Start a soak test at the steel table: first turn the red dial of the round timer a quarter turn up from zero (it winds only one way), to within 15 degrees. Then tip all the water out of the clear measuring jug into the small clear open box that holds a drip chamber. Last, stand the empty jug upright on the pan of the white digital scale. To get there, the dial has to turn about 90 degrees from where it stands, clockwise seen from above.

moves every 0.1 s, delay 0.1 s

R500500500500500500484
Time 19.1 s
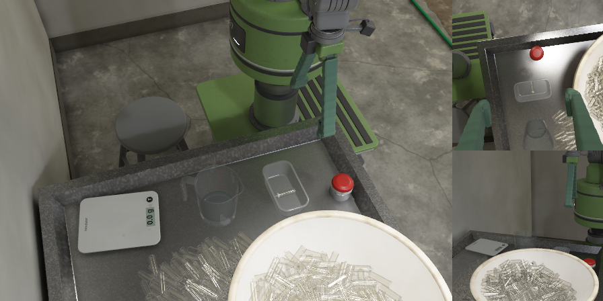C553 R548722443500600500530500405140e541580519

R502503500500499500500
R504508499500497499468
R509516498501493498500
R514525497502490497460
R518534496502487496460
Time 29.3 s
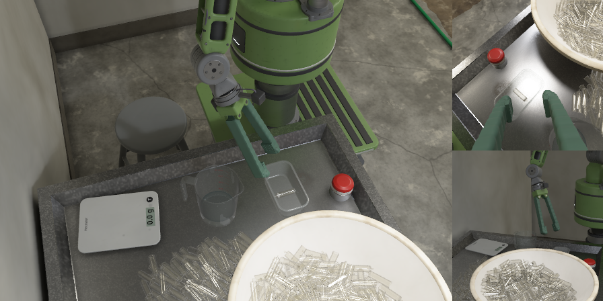C553 R519762435544588483463500407059e501607493

R449498496498497495500
R449500496498497496497
R450502496498497496500
R449504496498497495500
R449506496498496495500
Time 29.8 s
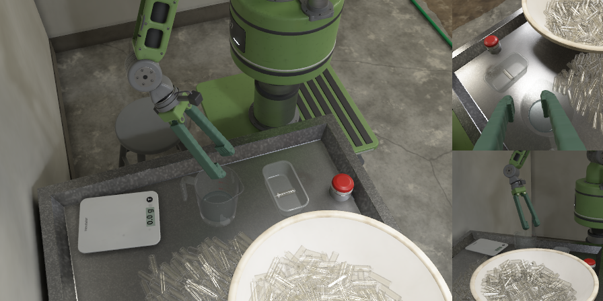C553 R490762433554583483469500405052e481620494

R451507497498497496500
R456507497499497496500
R463505497499498497497
R473504497499499498500
R484503498499499499500
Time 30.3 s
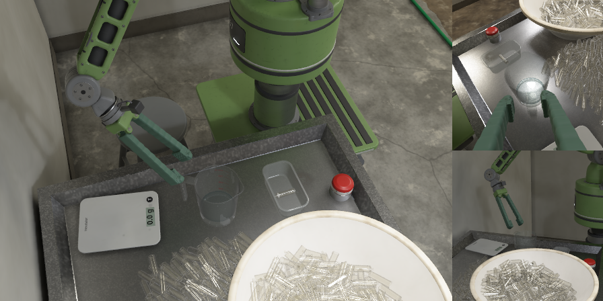C553 R466765431562577485475501403052e466639495

R493502499
hold
hold
hold
hold
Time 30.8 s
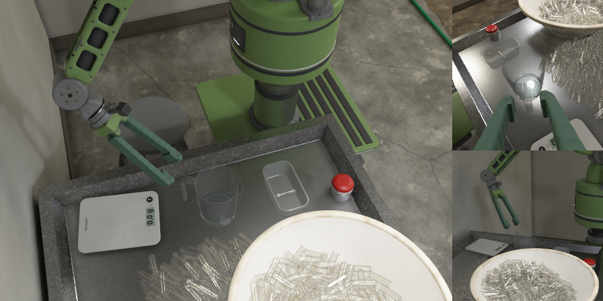C553 R463766431562577485476500403049e465641495

hold
R504505499
R509511498500501500500
R515517497
R518521497
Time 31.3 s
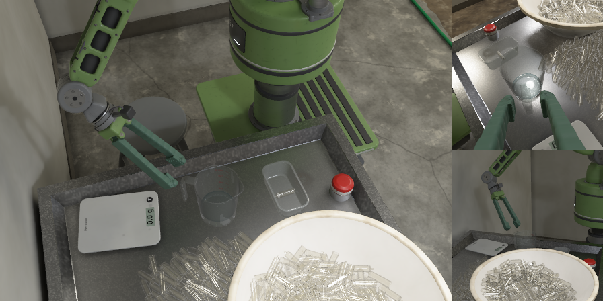C553 R467770430562577484475500403049e466643493

R517521496
R514518496499501500491
R511513498
R507507499
R503503499
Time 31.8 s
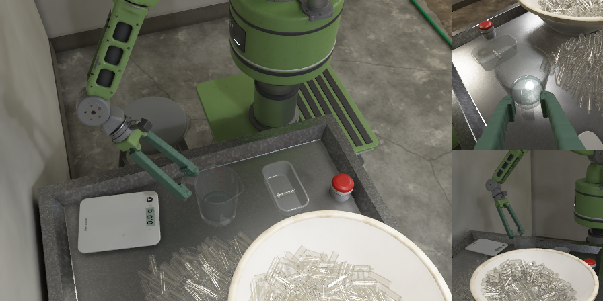C553 R474779428562576483475500403046e468646490

hold
hold
R500500500500500500460
hold
hold
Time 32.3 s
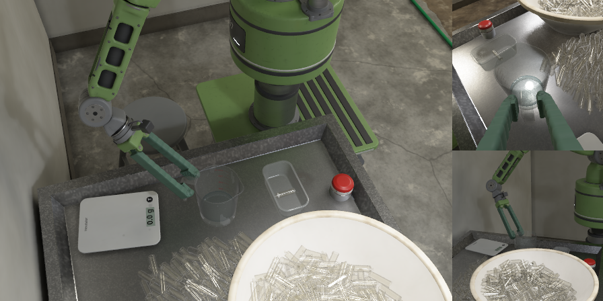C553 R474779428562576483475500403028e468646490

hold
hold
hold
hold
hold
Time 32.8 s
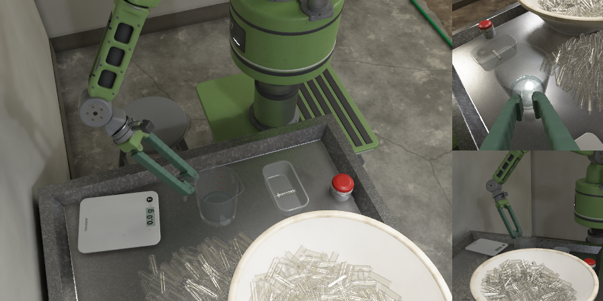C553 R474779428562576483475500403018e468646490

hold
hold
R501498500501500502500
R504496499501500504500
R508493498502500507500
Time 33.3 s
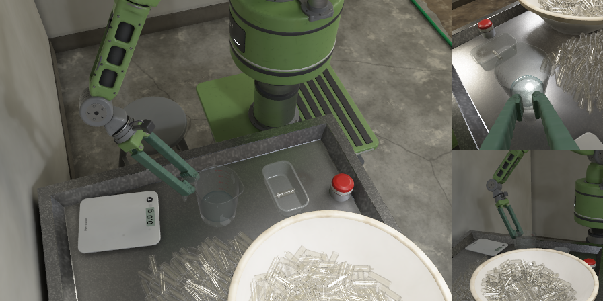C553 R475778428560578484474499403018e470643490

R511490497503500510500
R515487496504500512500
R517486496504499513500
R518484496504499513500
R518483495504500512500
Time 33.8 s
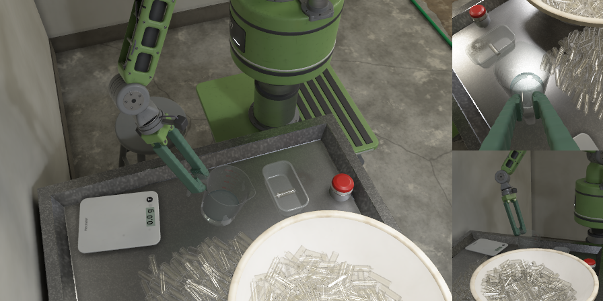C553 R483772426538592490475499403018e487623488

R518480495504500512500
R517477495503500511500
R515471496503500509500
R513467497503500507500
R509468497502500505500
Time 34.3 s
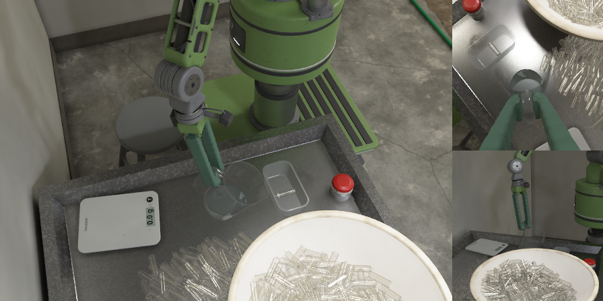C553 R491758424516599496475500403018e505608490

R507471498501500504500
R504479499
R502487500500500500500
R500494500
hold
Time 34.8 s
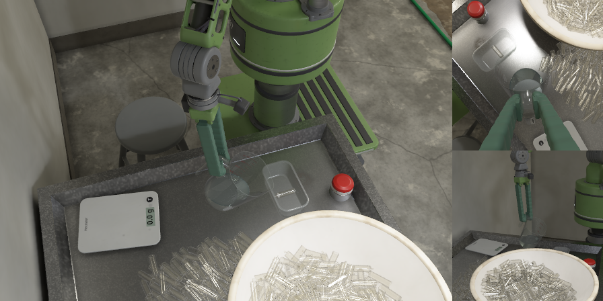C553 R494748423512599497475500403018e510602493

R500499500
hold
R500499501
R503498505500502500500
R506498510500504501500
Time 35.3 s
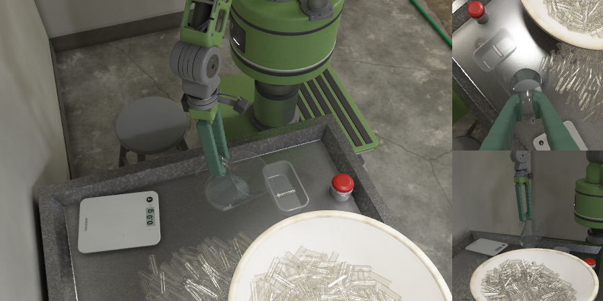C553 R494748424512599497473500404018e510602494

R510498519501508502500
R514497527502512503500
R518497534503514504500
R520497538504516504500
R521497538504517504500
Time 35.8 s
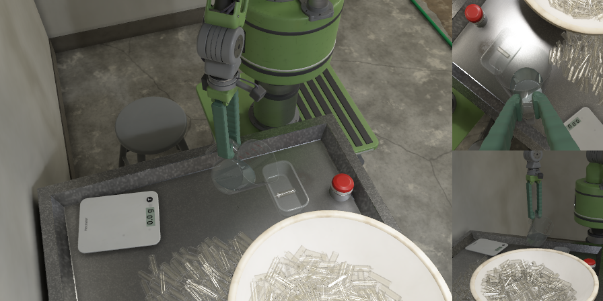C553 R502747440503600498452499413018e518592502

R521498538504517503500
R520498538504518503500
R519498537505518503500
R520498536505517503500
R519499535505517503500
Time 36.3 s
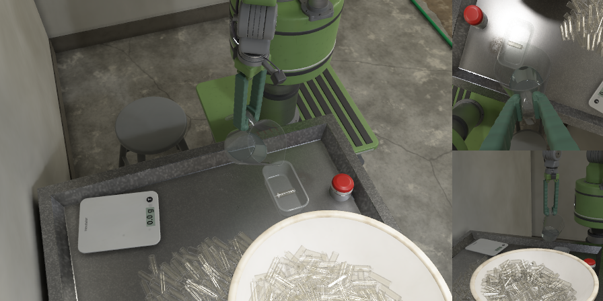C553 R513747460495600505425500434018e527585511

R516499531505516502500
R514499526504513501500
R510499518503509501500
R506498512502506501500
hold
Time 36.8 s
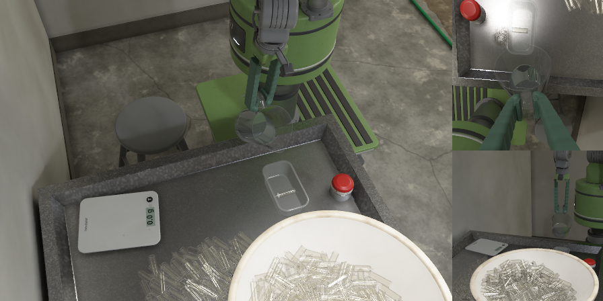C553 R520747473493599513413500451018e531583514

hold
R500499500
hold
R500500500
R500501499501500501500
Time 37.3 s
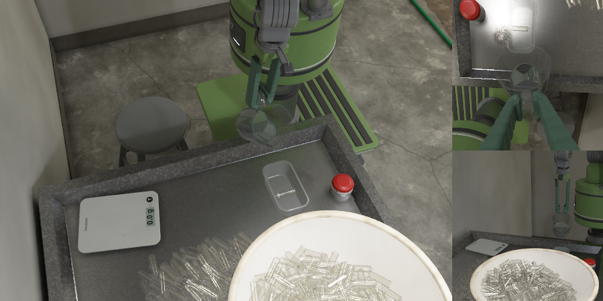C553 R520747473493599513412500452018e531583514

R501503499502500501500
R502506497503500502500
R502509496505500503500
R503511495506500503500
R503511495506500503500
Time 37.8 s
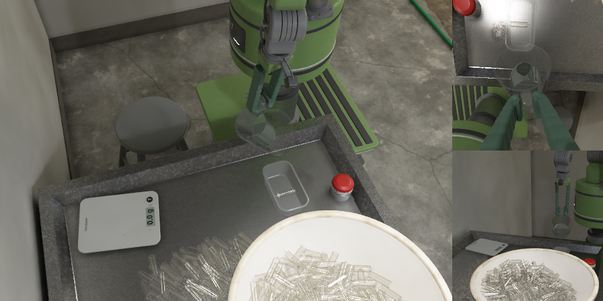C553 R521751472488597522412500452018e534589504

R503509496505500503500
R503506496505500503500
R503503495505500503500
R503502495504500503500
R502501496503500502500
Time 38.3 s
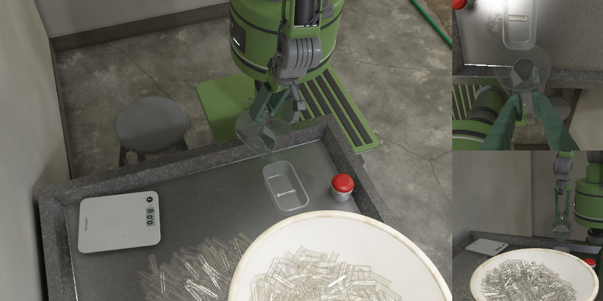C553 R523755469482593532412500452018e537596495

R502501496503500501500
R502500497503500501500
R502500497503500502500
R502501497503500502500
R501501497503500502500
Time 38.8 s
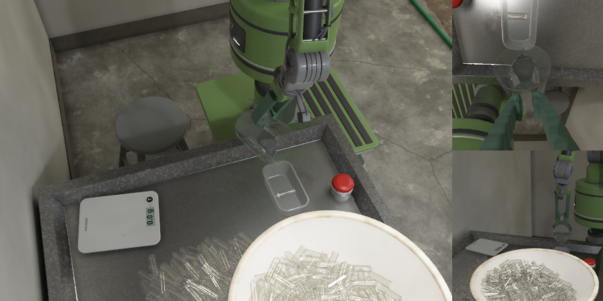C553 R524756467479590537412500452018e539601490

R501501497502500501500
R502500497502500501500
R502500498503500501500
R502501497503500502500
R501501497502500502500
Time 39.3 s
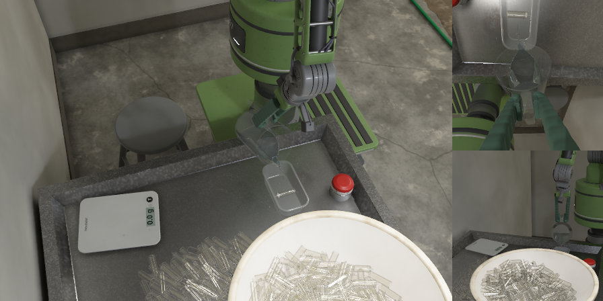C553 R524757466477588542412500452018e541605486

R501500498502500501500
R501500498502500501500
R501500497502500501500
R502500497502500501500
R502500498502500501500
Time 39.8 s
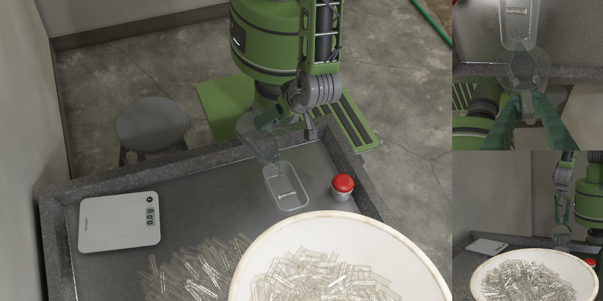C553 R525757464475585546412500452018e542608483

R501500498502500501500
R501499498502500501500
R501499498502500501500
R502500497502500501500
R502499497502500501500
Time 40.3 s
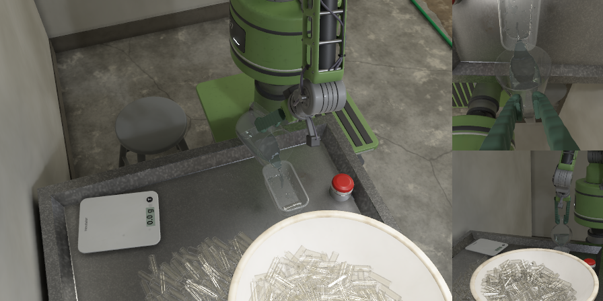C553 R526757463474583549412500452018e543611481

R502498497502500502500
R502498498
R501499498502500501500
R501498497502500501500
R501498497502500501500
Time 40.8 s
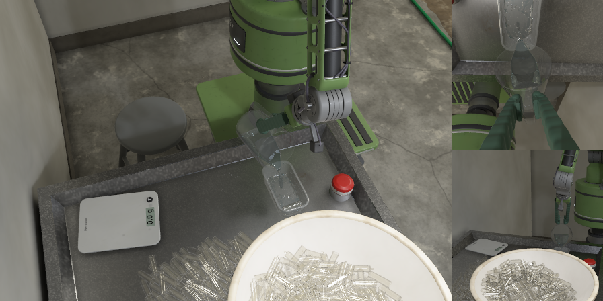C553 R527757462472581552412500452018e545614478

R502498497502500501500
R502498497502500501500
R501499497502500501500
R502498497502500502500
R502498497503500502500
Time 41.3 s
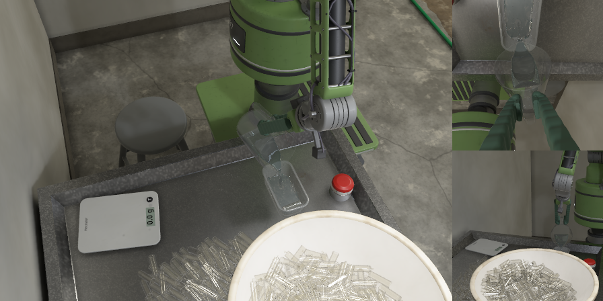C553 R528756460470578555412500452018e546617476

R502498496503499501500
R502499497503500501500
R502498497502500502500
R502498496502500502500
R502498496503500501500
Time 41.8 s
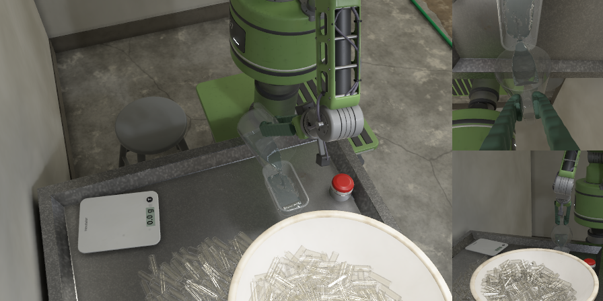C553 R529755458468574559412499452018e548622474

R502499496503500501500
R502498495503500502500
R503498496503500502500
R503498495503500502500
R502498495504500502500
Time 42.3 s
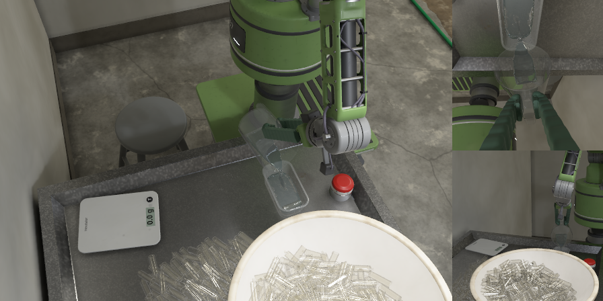C553 R530754456466570562412500452018e549627471

R503497495504500502500
R503497495504500502500
R503496494504499503500
R504496493505499503500
R505496492506500503500
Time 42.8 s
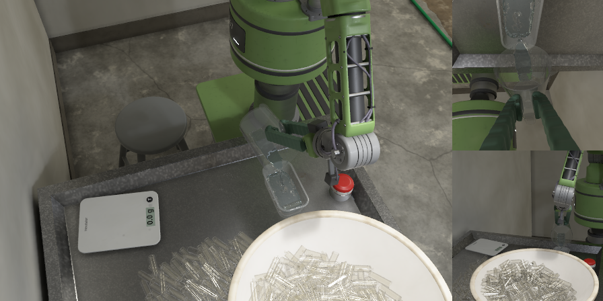C553 R532753452462563568412500452018e552637467

R504496492507500504500
R503497492507500504500
R503498495505500503500
R502498497
R501498499501500501500
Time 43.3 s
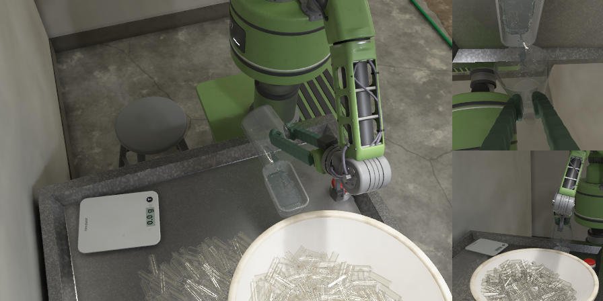C553 R534751449460554574412500452018e554648463

hold
R500501500501500500500
hold
hold
hold
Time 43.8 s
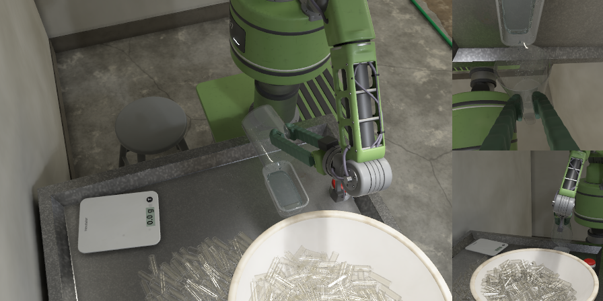C553 R534751448459553575412500452018e554650463

hold
hold
hold
hold
hold
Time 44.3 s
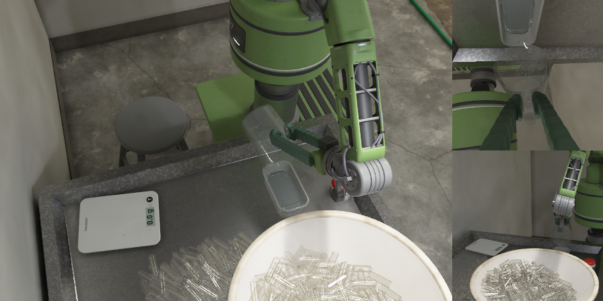C553 R534751448459553574412500452018e554650463

hold
hold
hold
hold
hold
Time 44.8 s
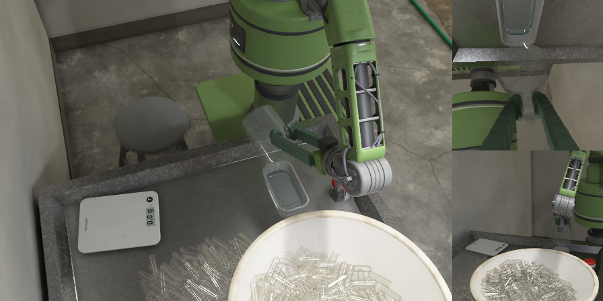C553 R534751448459553574412500452018e554650463

R497499501498500499500
R492500503496500498500
R485501506493501496500
R478502507490501494500
R472502509486502493500
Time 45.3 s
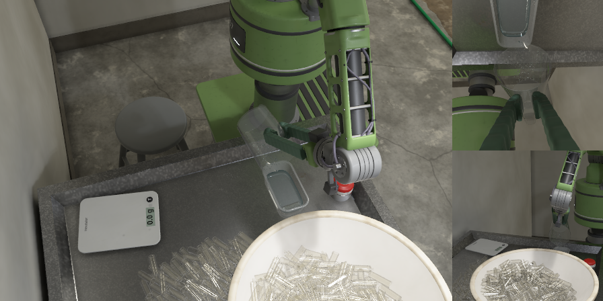C553 R527752451463563568412500453018e549636467

R468502510484502492500
R465499508484502492500
R462497506485502492500
R458494503485502492500
R454491501485502493500
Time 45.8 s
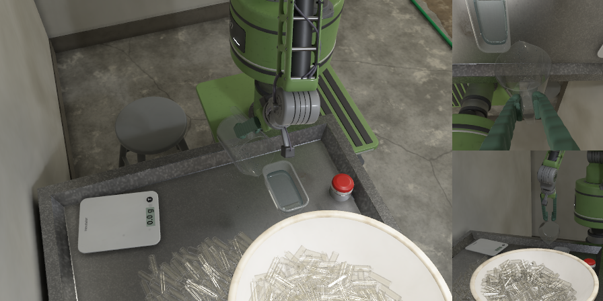C553 R507752454478587545410500457018e530609482

R451491499485503493500
R450492497485503494500
R449493494485503494500
R449495493485503495500
R448497491485503495500
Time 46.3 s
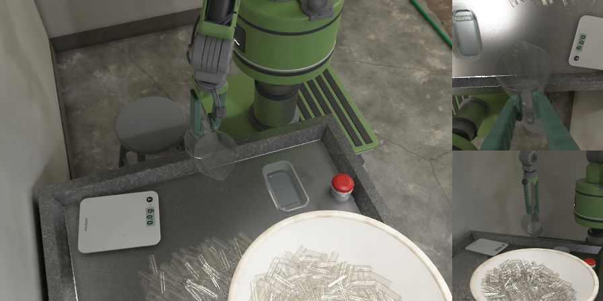C553 R479748452494598517407501462018e510597499

R448499490485503495500
R448501489485503495500
R449502488484503496500
R450503486484504496500
R452505486484504496500
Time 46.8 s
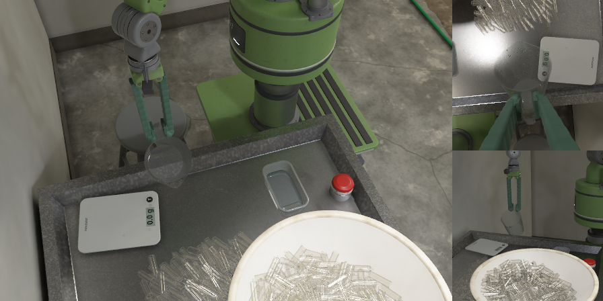C553 R453748447504599490405501467018e494598507

R454507486484503496500
R456509485484503496500
R459510484483503496500
R463512484482503496500
R467515485483503496500
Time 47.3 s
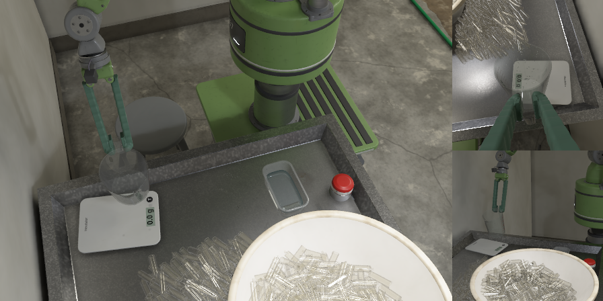C553 R428753438512591460404501473018e474608513

R473518486484502497500
R480522488486502498500
R488526491490502498500
R495528494494501499500
R499527497
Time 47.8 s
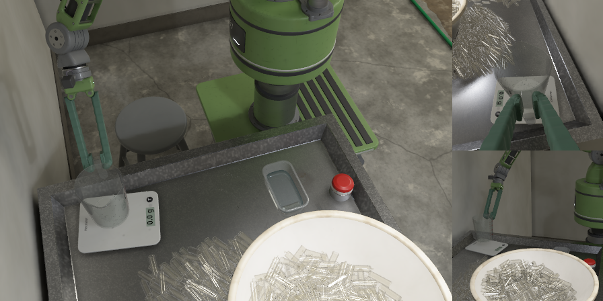C553 R415767432515577438403500477018e456629515

R501521499499500500500
R501514500
R501509500
R501504500
R501501500
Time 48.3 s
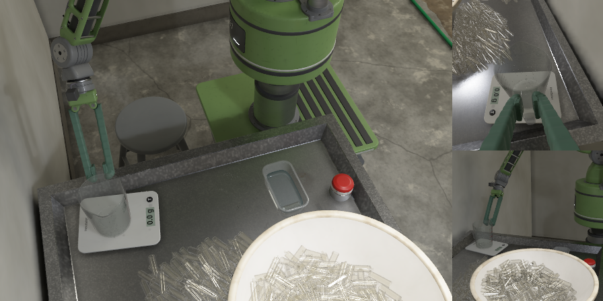C553 R415775432515577438403500477018e454635514

hold
hold
hold
hold
R500500500
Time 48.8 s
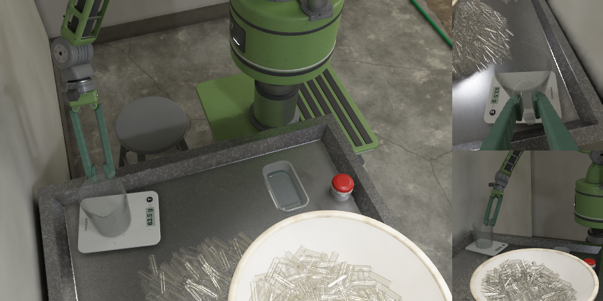C553 R415775432515577438403500477018e454635514

R500500500500500500522
hold
hold
hold
hold
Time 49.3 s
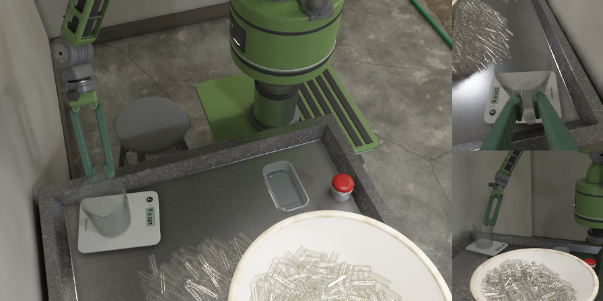C553 R415775432515577438403500477021e454635514

hold
hold
hold
R500500501499500500510
R499497503
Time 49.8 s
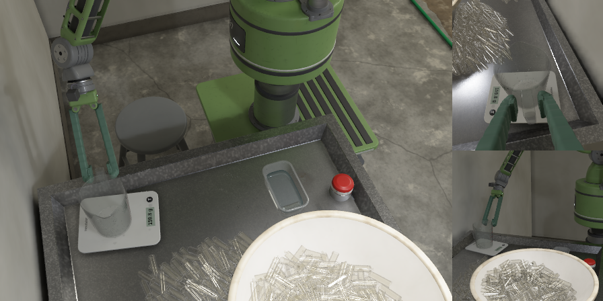C553 R415775432515577438403500477040e454635514

R499492506500500499521
R498484511
R496477514500500500527
R496469516
R497464515501500500522
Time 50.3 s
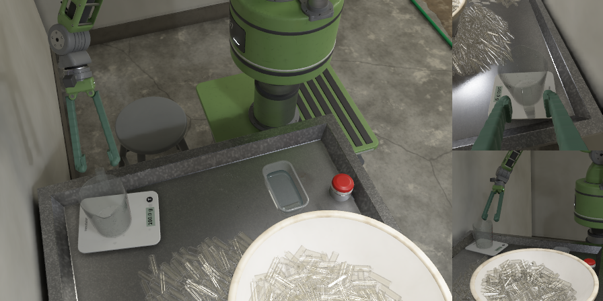C553 R414766438515576437403500477066e455629518

R497463512
R498468508500499500515
R499478506
R499487503
R499494501
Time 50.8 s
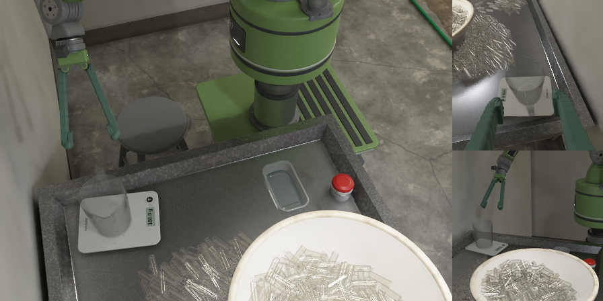C553 R413749443515577437403499476095e460616524

hold
hold
hold
hold
hold
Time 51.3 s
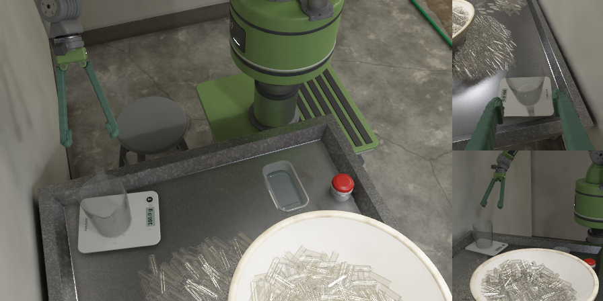C553 R412749443515577437403500476095e460616525

hold
hold
hold
hold
hold
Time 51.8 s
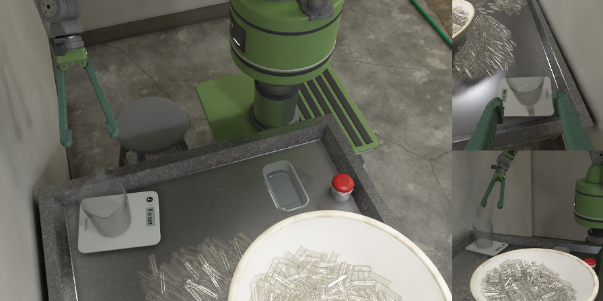C553 R412749443515577437403500476095e460616525

hold
hold
hold
hold
hold
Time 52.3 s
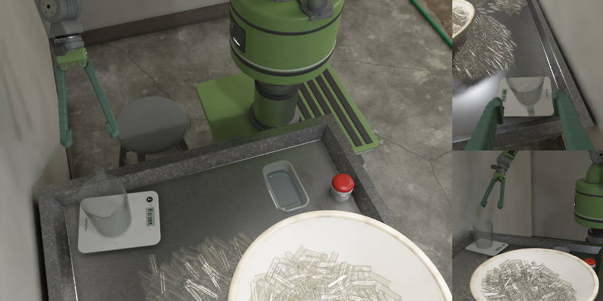C553 R412749443515577437403500476095e460616525

done
